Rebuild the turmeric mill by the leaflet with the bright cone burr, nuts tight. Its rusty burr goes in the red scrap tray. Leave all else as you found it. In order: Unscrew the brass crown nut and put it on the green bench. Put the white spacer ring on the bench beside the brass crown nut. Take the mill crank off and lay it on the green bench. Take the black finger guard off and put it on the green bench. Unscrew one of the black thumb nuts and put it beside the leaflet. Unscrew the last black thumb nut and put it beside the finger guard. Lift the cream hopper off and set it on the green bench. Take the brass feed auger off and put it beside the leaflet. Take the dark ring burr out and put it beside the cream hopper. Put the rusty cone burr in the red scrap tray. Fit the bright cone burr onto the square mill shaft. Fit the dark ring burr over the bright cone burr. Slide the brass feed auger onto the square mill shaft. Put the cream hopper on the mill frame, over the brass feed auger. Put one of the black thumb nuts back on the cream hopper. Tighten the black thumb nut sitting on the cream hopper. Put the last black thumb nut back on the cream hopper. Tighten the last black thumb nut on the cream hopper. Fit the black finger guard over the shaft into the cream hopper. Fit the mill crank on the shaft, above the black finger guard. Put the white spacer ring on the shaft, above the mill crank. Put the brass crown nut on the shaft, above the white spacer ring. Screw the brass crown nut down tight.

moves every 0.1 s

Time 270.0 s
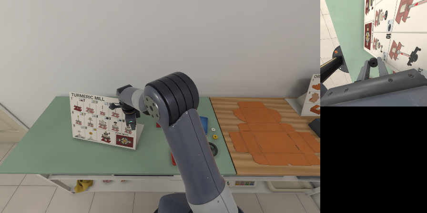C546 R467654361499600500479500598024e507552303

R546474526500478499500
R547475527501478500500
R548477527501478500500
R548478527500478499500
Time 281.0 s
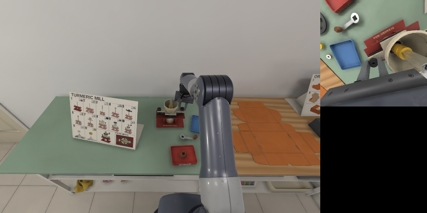C546 R536666403499600500402499522024e540567328

R501499499500547500500
R501499499500557500500
R501499499500558501500
R501499499500557501500
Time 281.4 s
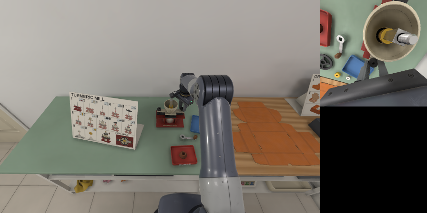C546 R536666403499600500447499585024e540567328

R501499500500558501500
R501499500500559501500
R501499500499559501500
R501499500499559501500
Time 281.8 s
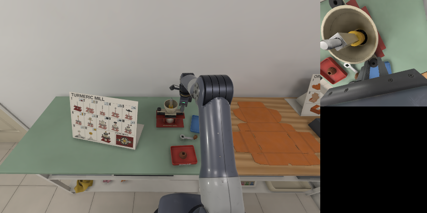C546 R536666403499600500532500595024e540567329

R501499500500559501500
R501499500500559501500
R501499500500558501500
R501499500500559501500
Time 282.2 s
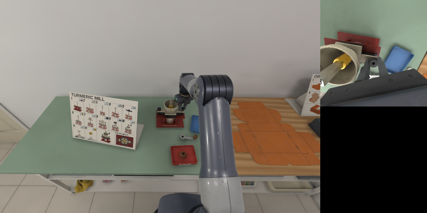C546 R536666403499600501594500534024e540567328

R501499500500559501500
R501499500500558501500
R501499500500559502500
R501499500500558502500
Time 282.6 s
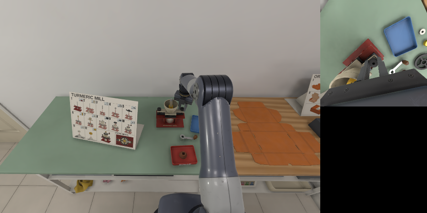C546 R536666403500600500585500448024e540567328

R501499500500558501500
R501499500500559501500
R501499500500559501500
R502499500500558501500
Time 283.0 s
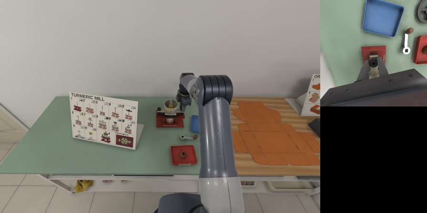C546 R536666403499600500514500401024e540567329

R502499500500559501500
R502499500500559501500
R502499500500558500500
R501499500500559500500
